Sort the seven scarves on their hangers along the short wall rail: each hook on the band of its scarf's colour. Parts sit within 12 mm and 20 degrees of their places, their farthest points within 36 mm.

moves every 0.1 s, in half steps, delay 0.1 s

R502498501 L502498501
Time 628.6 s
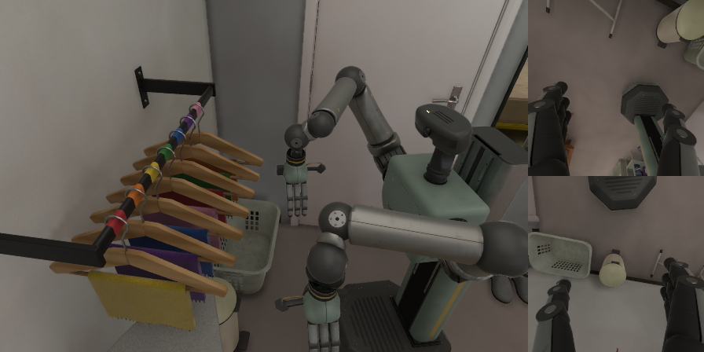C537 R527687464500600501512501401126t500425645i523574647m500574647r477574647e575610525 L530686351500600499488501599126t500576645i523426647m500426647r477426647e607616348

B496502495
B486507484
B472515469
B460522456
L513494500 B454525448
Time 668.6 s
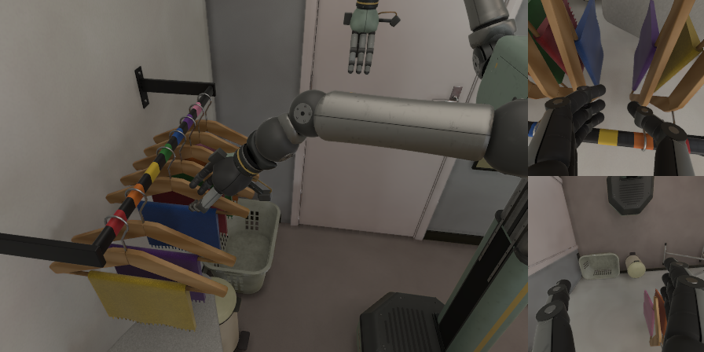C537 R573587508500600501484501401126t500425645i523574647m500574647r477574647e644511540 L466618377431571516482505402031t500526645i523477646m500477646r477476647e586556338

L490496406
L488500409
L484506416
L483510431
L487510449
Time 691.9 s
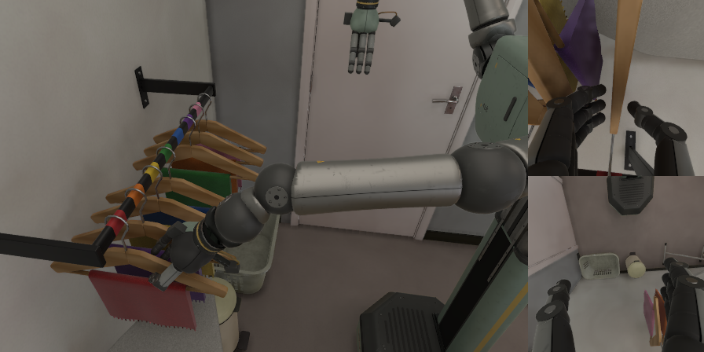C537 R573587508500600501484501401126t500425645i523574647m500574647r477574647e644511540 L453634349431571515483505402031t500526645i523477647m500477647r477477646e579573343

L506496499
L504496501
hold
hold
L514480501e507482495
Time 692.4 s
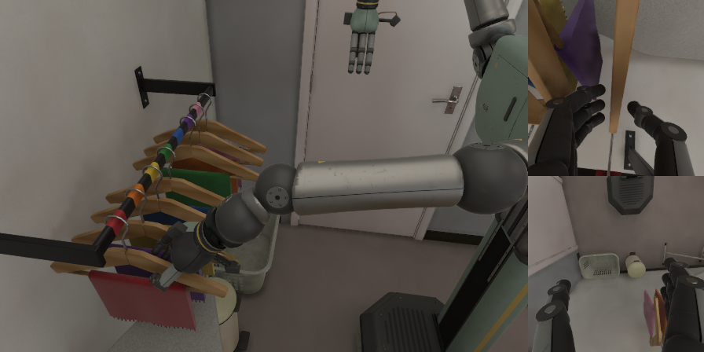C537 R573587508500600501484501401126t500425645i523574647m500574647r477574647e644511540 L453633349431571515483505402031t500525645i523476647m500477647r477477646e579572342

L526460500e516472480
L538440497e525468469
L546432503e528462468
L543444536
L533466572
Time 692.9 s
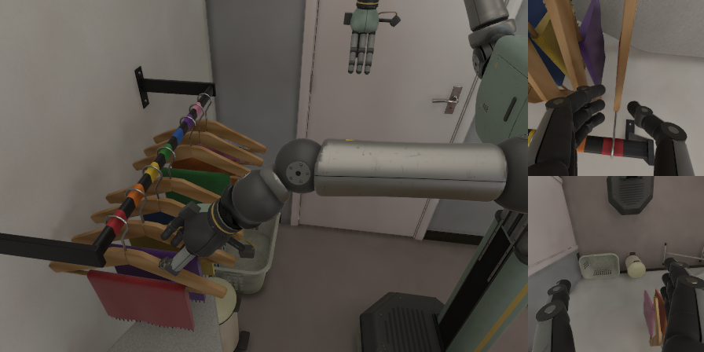C537 R574586508500600501484501401126t500425645i523574647m500574647r477574647e644511540 L462620351431571515483505402031t500525645i523476647m500477647r477477646e587563333

L522484594
L517494600
L517500600
L519500599e482488532
L519498599
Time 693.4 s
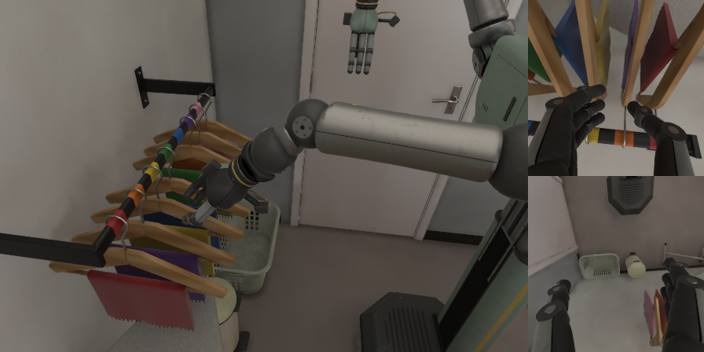C537 R573587508500600501484501401126t500425645i523574647m500574647r477574647e644511540 L466618378431571515483505402031t500525645i523476647m500477647r477477646e585560337

L519496599
L514504592500502500500
L509512586
L504512567
L501508544
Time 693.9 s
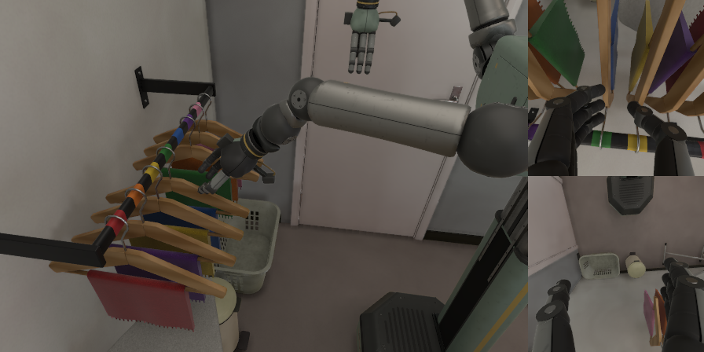C537 R573587508500600501484501401126t500425645i523574647m500574647r477574647e644511540 L469620401431571516482505402031t500525645i523476647m500477647r477477646e580559347

L501504521
hold
hold
hold
hold
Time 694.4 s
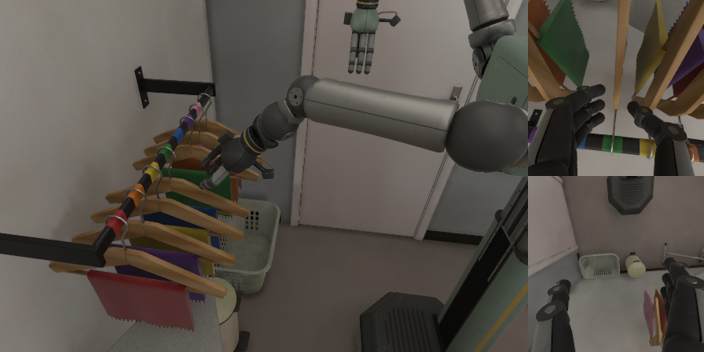C537 R574587508500600501484501401126t500425645i523574647m500574647r477574647e644511540 L469621404431571516482505402031t500525645i523476647m500477647r477477646e579560349

hold
L500500500
L500500500
hold
hold
L495514503e492504517
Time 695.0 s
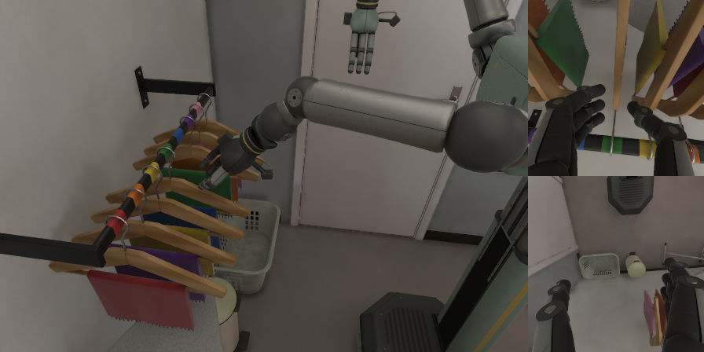C537 R573587508500600501484501401126t500425645i523574647m500574647r477574647e644511540 L468621404431571516482505402031t500525645i523476647m500477647r477477646e578560349

L485530506500498500500t500498500i500503500m500502500r500501501
L481538508t500495500i500506500m500505500r500504501
L479538507t500495500r500504500
L482534504t500495500i500506500m500505500r500506500
L488524503t500495500i500506500m500505500r500506500
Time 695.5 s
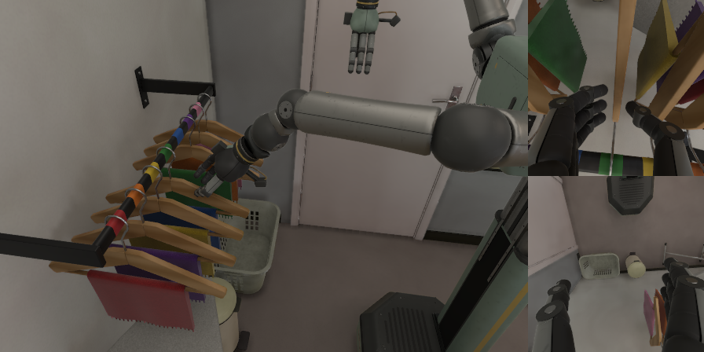C537 R573587508500600501484501401126t500425645i523574647m500574647r477574647e644511540 L463630405431571515483505402023t500522645i523481647m500481647r477480647e575565355

L494514501500498503500t500495500i500506500m500505500r500505500
L499508502t500495500i500506500m500505500r500506500
L500502500500500500500t500495500i500506500m500505500r500506500
L503498500t500495500i500506500m500505500r500506500
Lt500499500i500502499m500505500r500506500
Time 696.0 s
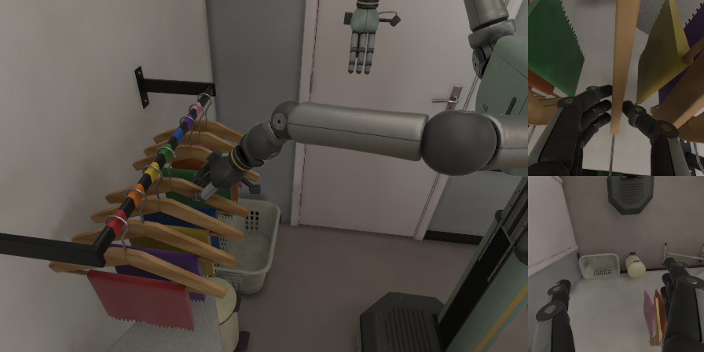C537 R574587508500600501484501401126t500425645i523574647m500574647r477574647e644511540 L461633406431571515484505401011t500516645i523489648m500487647r477488647e574567357

Lm500505500r500501500
Lt500493497i500505498m500502499r500504498
Lt500482492i500511496m500506497r500508496
Lt500473486i500515494m500511494r500513494
Lt500472485i500516493m500513494r500515493
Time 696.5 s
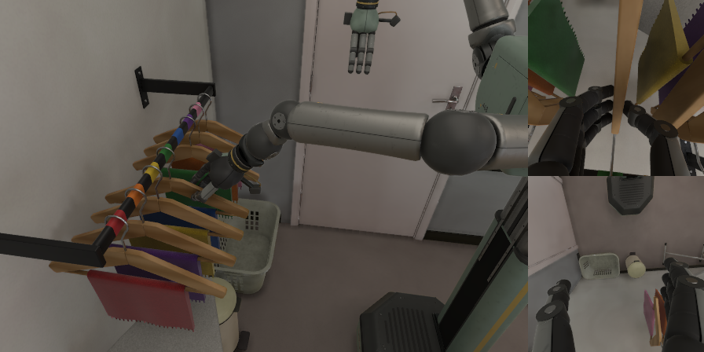C537 R574587508500600501484501401126t500425645i523574647m500574647r477574647e644511540 L461633406431571515484505401007t500515645i523491647m500490647r477490647e574567356

hold
L503496502
L506486502m500513494
L508478506
L510480523
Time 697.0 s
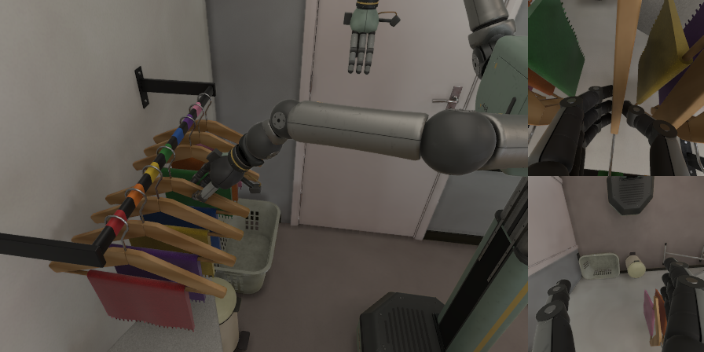C537 R573587508500600501484501401126t500425645i523574647m500574647r477574647e644511540 L461632406431571515484505401006t500514645i523491647m500490646r477490647e574566356

L512488546
L512492556
L511496560499502502500e487498543
L511500554e489500540
L508502547e491502537
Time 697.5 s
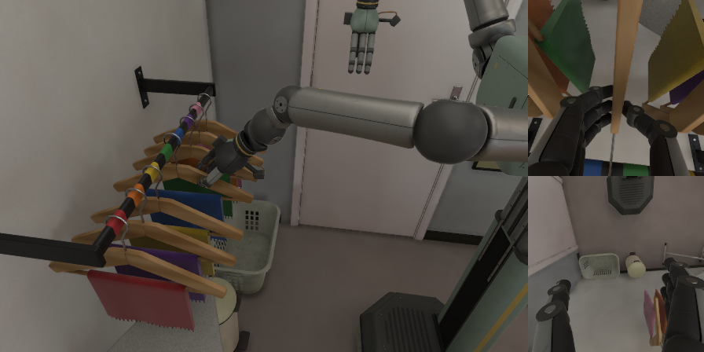C537 R573587508500600501484501401126t500425645i523574647m500574647r477574647e644511540 L464630419431571515483504402006t500514645i523491647m500490646r477490647e572564364

L506508531
L503512510t500480490i500512495m500510495r500512495
L502510501t500493498i500504499m500503499r500504499
L501504498t500501500i500499500m500499500r500499500
hold
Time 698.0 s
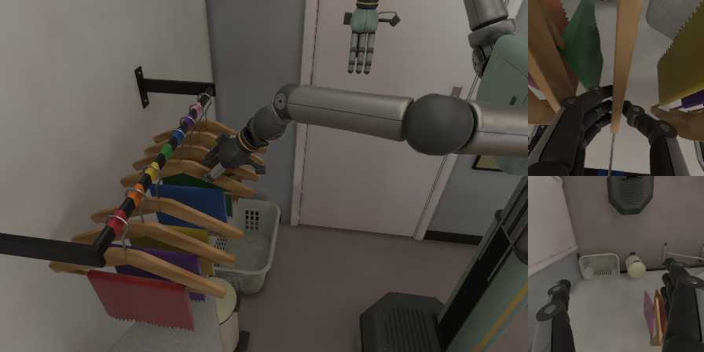C537 R573587508500600501484501401126t500425645i523574647m500574647r477574647e644511540 L464633424431571515483504402008t500515645i523490647m500490647r477490647e571566368

Li500499500m500499500
Lt500500499r500499500
Lt500502500i500497500m500497500r500497500
Lt500507499i500491499m500493499r500491499
Lt500511500i500487499m500490500r500489499
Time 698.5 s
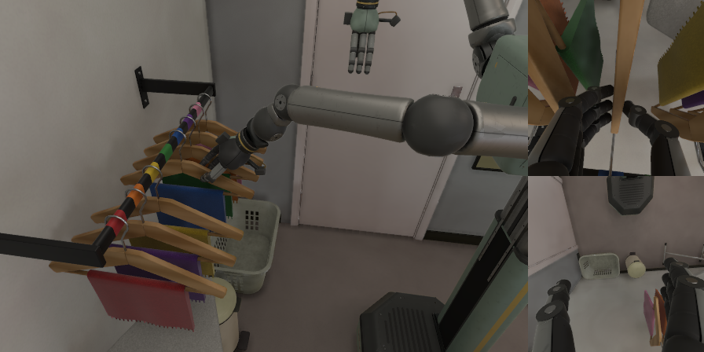C537 R574587508500600501484501401126t500425645i523574647m500574647r477574647e644511540 L464633424431571515483504402013t500517645i523488647m500487647r477487647e571566368

Lt500509500m500490500
Lt500504500i500494500
L506498499
Lm500499500
L504498498
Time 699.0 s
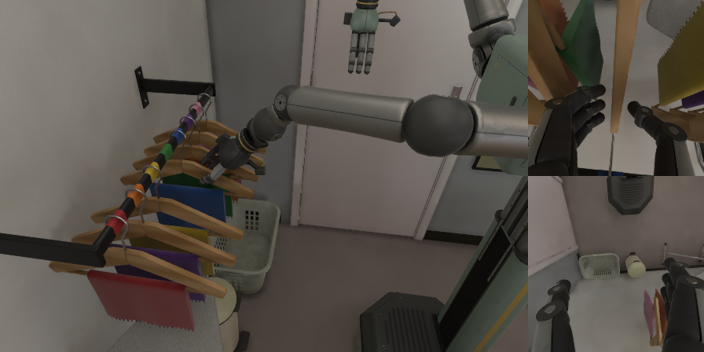C537 R574587508500600501484501401126t500425645i523574647m500574647r477574647e644511540 L464633424431571515483504402032t500526645i523477646m500477647r477477646e571566367

hold
hold
hold
L513482500
L522466497
L532446495
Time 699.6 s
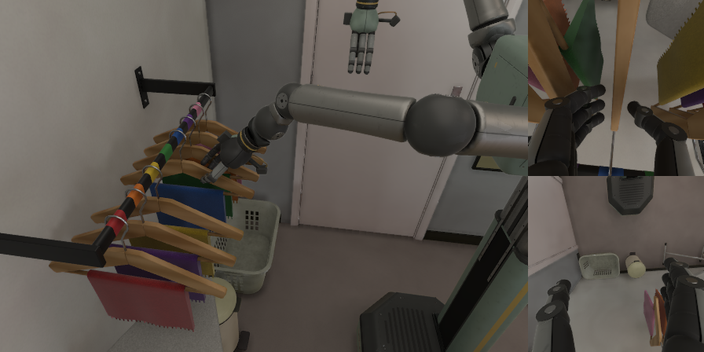C537 R573587508500600501484501401126t500425645i523574647m500574647r477574647e644511540 L466630424431571515483504402031t500526645i523477646m500477647r477477646e572564365

L540438498
L539442521
L533460549e500478528
L522482569e492486552
L509504569e489500560
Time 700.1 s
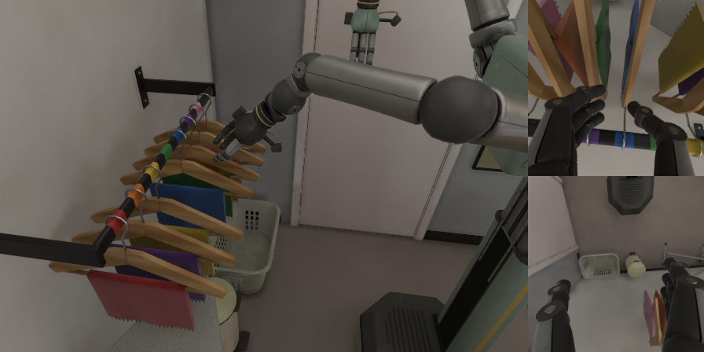C537 R574587508500600501484501401126t500425645i523574647m500574647r477574647e644511540 L475618432431570515483505402031t500526645i523477646m500477647r477477646e574556367

L501512557
L499512537
L500504516
L504500501
hold
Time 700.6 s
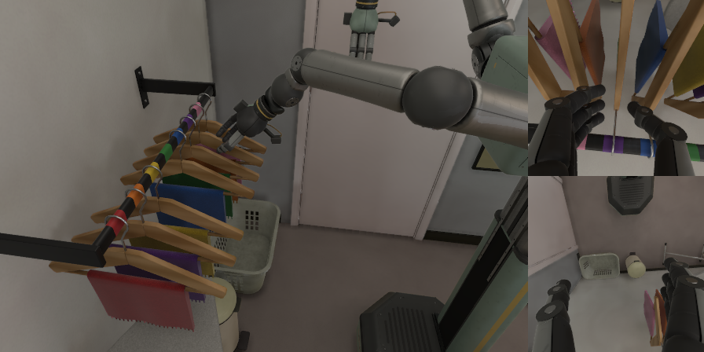C537 R573587509500600501484501401126t500425645i523574647m500574647r477574647e644511540 L474621442431571515483505402031t500526645i523477646m500477647r477477646e572558375

hold
L492514501
L482532504t500498500i500501500m500502500r500501500
L479538504t500495500i500505500m500505500r500505500
L479538504
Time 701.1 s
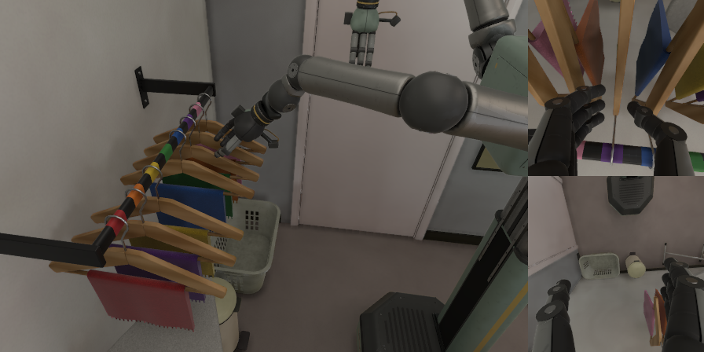C537 R573587509500600501484501401126t500425645i523574647m500574647r477574647e644511540 L471626442431571515483505402028t500524645i523478646m500478647r477478646e571562378

L483532502t500495500i500505500m500505500
L488524499t500495500i500505500m500505500r500505500
L493514499t500495500i500505500m500505500
L497510500t500495500i500505500m500505500r500505500
Lt500495500i500505500m500505500r500505500
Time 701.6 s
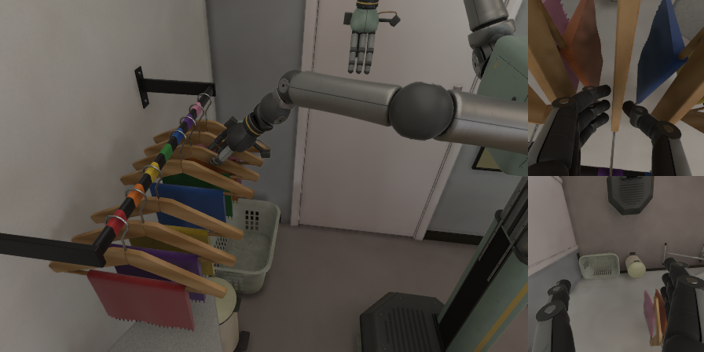C537 R574587508500600501484501401126t500425645i523574647m500574647r477574647e644511540 L467633443431571515483504402014t500517645i523485646m500485647r477484646e570566381

Lt500495500i500505500m500505500r500505500
Lt500495500i500505500m500505500r500505500
Lt500501500i500501500m500501500r500505500
Lt500495498i500503499m500503499r500502499
Lt500484493i500507497m500508497r500507497
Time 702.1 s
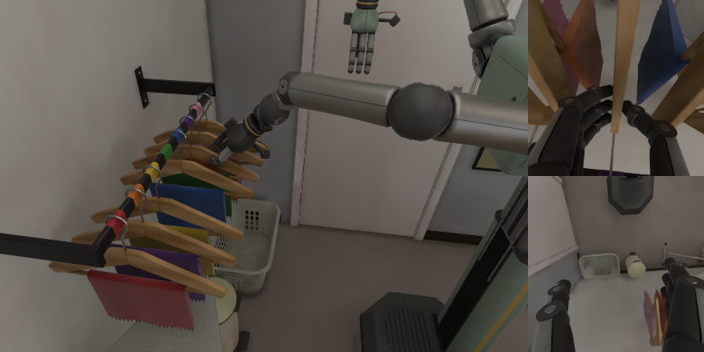C537 R574587508500600501484501401126t500425645i523574647m500574647r477574647e644511540 L467633443431571515483504402010t500516645i523488647m500489647r477489647e570567381

Lt500474486i500512494m500513494r500511494
Lt500473485i500514493m500514493r500513494
Li500515494m500515493
L504496498
L507488498t500475486r500514494
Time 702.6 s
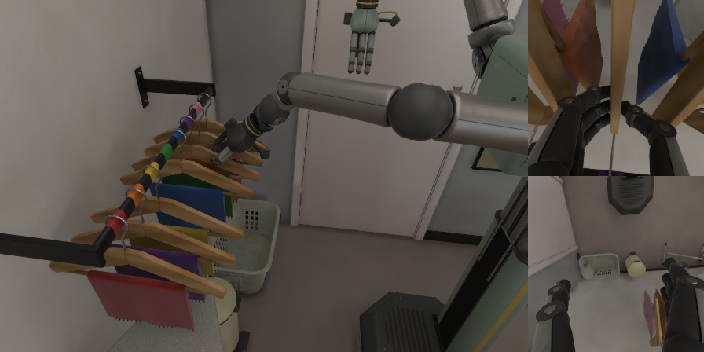C537 R573587508500600501484501401126t500425645i523574647m500574647r477574647e644511540 L467633443431571515483504402006t500513644i523489646m500489646r477489646e570567381

L507478498
L511472499
L517470498
L518468496e505482494
L519468495e505480494
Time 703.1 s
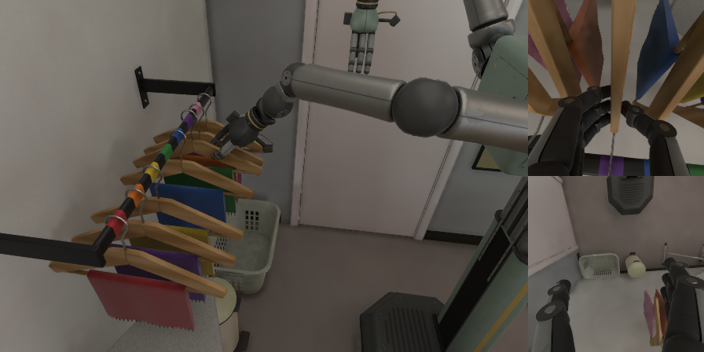C537 R573587508500600501484501401126t500425645i523574647m500574647r477574647e644511540 L469627443431571515483505402006t500513644i523489646m500489646r477489646e571562379

L523476493e506486487
L527480495e506486487
L525488497
L519494495
L512496497
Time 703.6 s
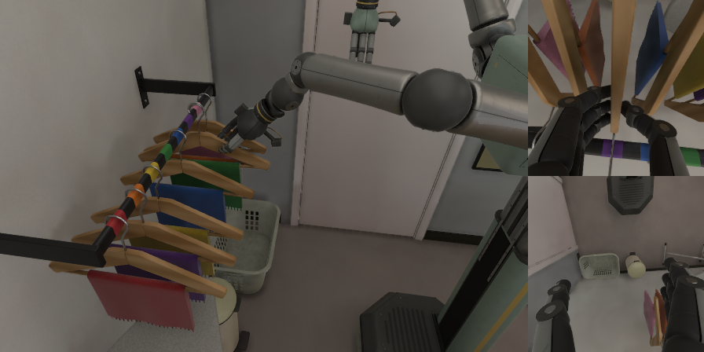C537 R574587508500600501484501401126t500425645i523574647m500574647r477574647e644511540 L475623441431571515483505402006t500513644i523489646m500489646r477489646e572558374

hold
hold
L527494495
L555488492
L578482488
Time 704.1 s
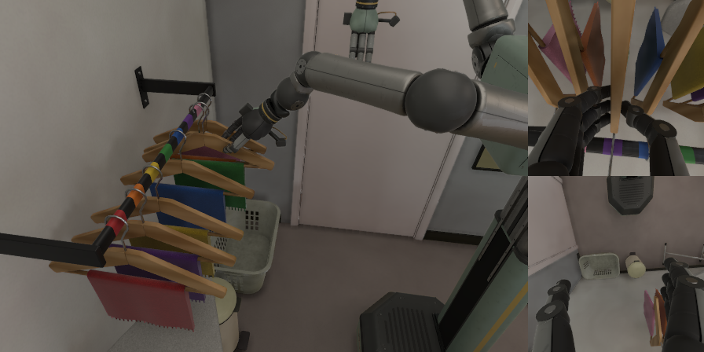C537 R573587509500600501484501401126t500425645i523574647m500574647r477574647e644511540 L481622441431571515483505402006t500513644i523489646m500489646r477489646e573557370

L594480485
L605480483e520478452
L608480483e522474459
L608482483e523474462
L606484485e520476472
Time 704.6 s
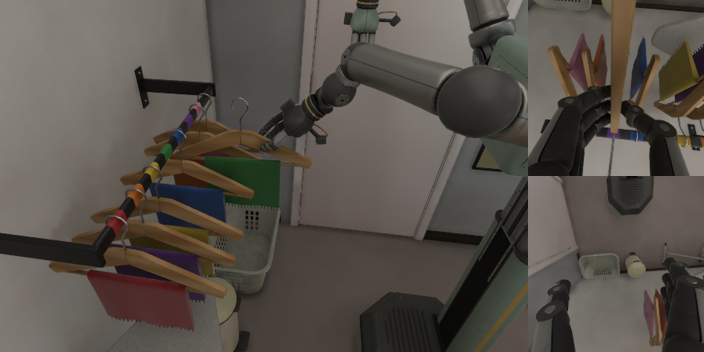C537 R574587508500600501484501401126t500425645i523574647m500574647r477574647e644511540 L508617437431570516483505402006t500513644i523489646m500489646r477489646e579551357

L609484484e519476476
L609484482e524462486
L607486480e537436496
L605488473e544430496
L594490455e535468469
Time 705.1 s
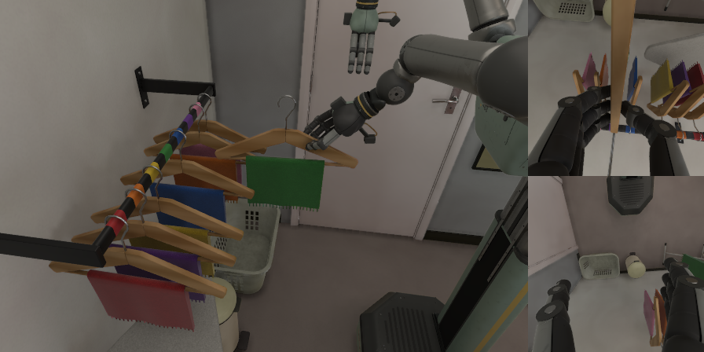C537 R574587508500600501484501401126t500425645i523574647m500574647r477574647e644511540 L536613432431570516482505402006t500513644i523489646m500489646r477489646e588537352

L580492431
L546496409
L516498396
L490498393
L471500401
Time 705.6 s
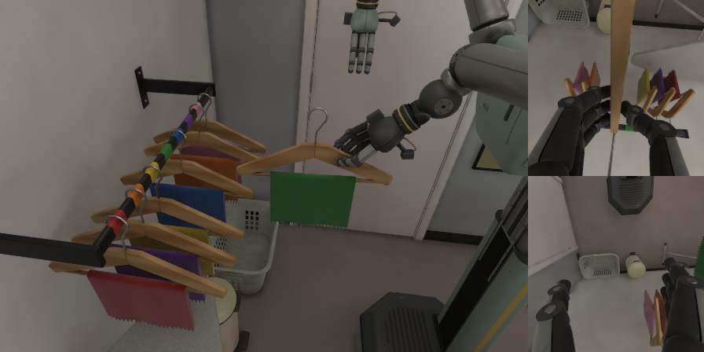C537 R573587508500600501484501401126t500425645i523574647m500574647r477574647e644511540 L546612408431571516482505402006t500513644i523489646m500489646r477489646e601546326

L445502424e547562430
L420504450e523542465
L401504480e488522499
L397506505e464506523
L395508517e453498537
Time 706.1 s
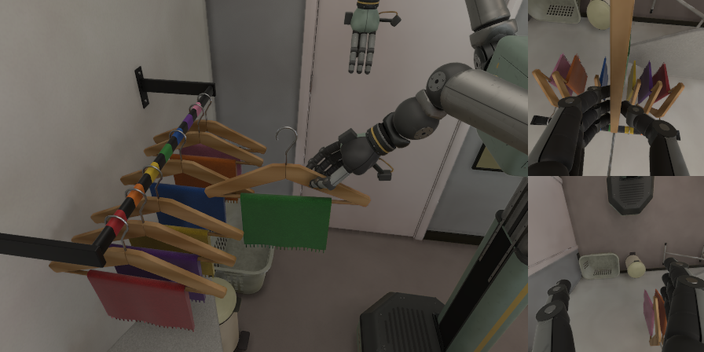C537 R573587508500600501484501401126t500425645i523574647m500574647r477574647e644511540 L524614395431571516483505402006t500513644i523489646m500489646r477489646e604556319

R503500502 L395510519e450498544
L399510522e449500549
L400510520e448502553
L400512520e447504557
L397514523t500476487r500515493e445510563
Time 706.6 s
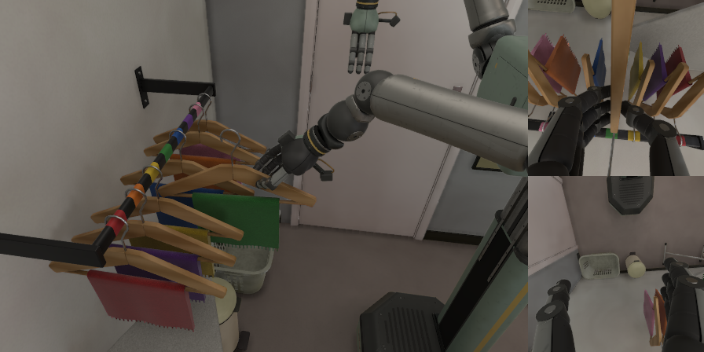C537 R574587508500600501484501401126t500425645i523574647m500574647r477574647e644511540 L494618399431571515483505402006t500513644i523489646m500489646r477489646e591556332

L400514523e447512567
L405514524e450516570
L423510520e460512563
L446506516
L474500510
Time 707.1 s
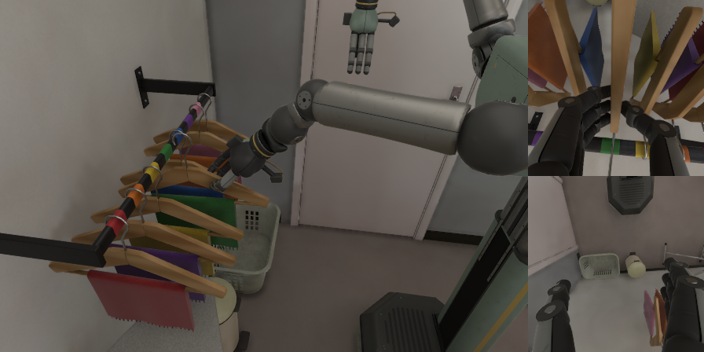C537 R573587508500600501484501401126t500425645i523574647m500574647r477574647e644511540 L470623403431571515483504402006t500513644i523489646m500489646r477489646e580559348

hold
hold
hold
hold
hold
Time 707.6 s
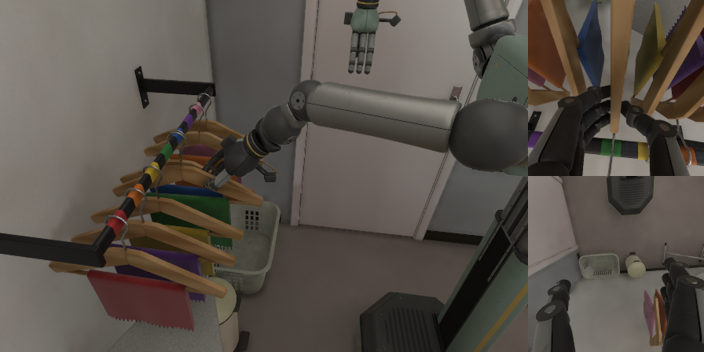C537 R574587508500600501484501401126t500425645i523574647m500574647r477574647e644511540 L470623404431571515483505402006t500513644i523489646m500489646r477489646e579559349

L502498504
L502498504
hold
hold
L490498503
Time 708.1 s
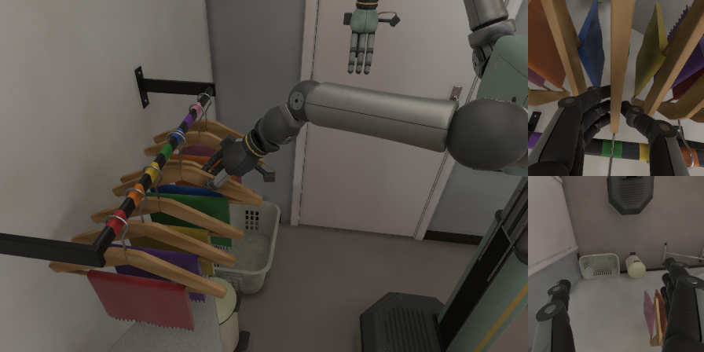C537 R573587508500600501484501401126t500425645i523574647m500574647r477574647e644511540 L469623404431571515483505402006t500513644i523489646m500489646r477489646e579559349

L476500504502502501500
L475506506
L482514504
L490518503
L496520502
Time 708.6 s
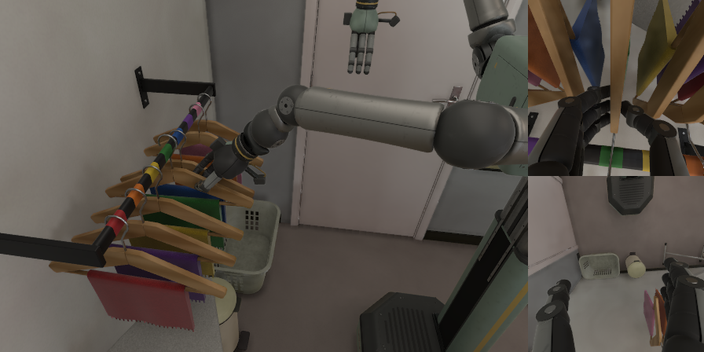C537 R573587508500600501484501401126t500425645i523574647m500574647r477574647e644511540 L463626405431571516482505402006t500513644i523489646m500489646r477489646e576562354

L494520501
L494520501499502502500
L493520502
L496516502500500500500t500482491i500511495m500511495r500511495
L500510503t500494498i500504499m500504499r500504499
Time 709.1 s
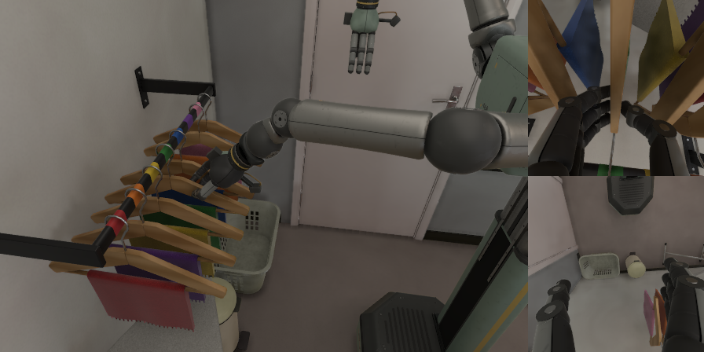C537 R573587508500600501484501401126t500425645i523574647m500574647r477574647e644511540 L461633405431571516481505402006t500513644i523489646m500489646r477489646e574566356

L502504501t500501500i500499500m500499500r500499500
hold
Li500499500m500499500r500499500
Lt500500499i500499500m500499500r500499500
Lt500502500i500497500m500497500r500497500
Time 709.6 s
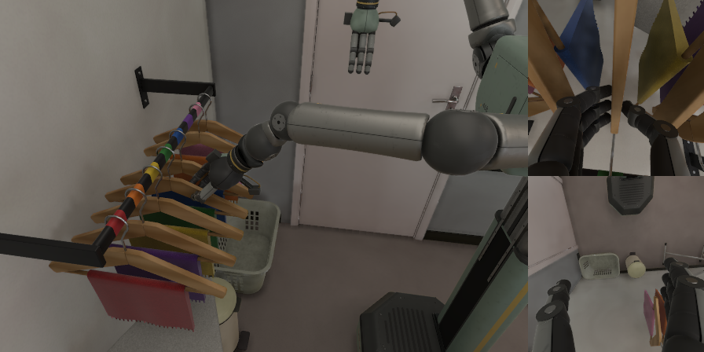C537 R574587508500600501484501401126t500425645i523574647m500574647r477574647e644511540 L461633405431571516482505402011t500515645i523487647m500487647r477487647e574566356

Lt500507500i500492500m500492500r500492500
L504498501t500511500i500490500m500490500r500490500
Lt500509500
Lt500505500
L506494499
